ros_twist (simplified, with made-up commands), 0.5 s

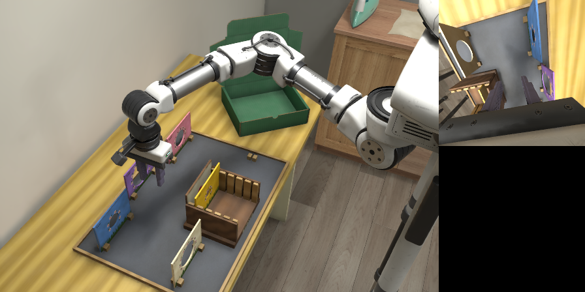R 719 267 189, -1 0 -100, 100 10 -1, 40. Base. Camera 167 854 1052, 37 -62 -69, -85 -52 0

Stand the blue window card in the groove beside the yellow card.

twist: {linear: {x: 0.127, y: 0.144, z: -0.041}, angular: {x: -0.01, y: -0.01, z: 0.00}}
gripper: {position: 0.040}
cmd_vel: {linear: {x: 0.000, y: 0.000}, angular: {z: 0.000}}
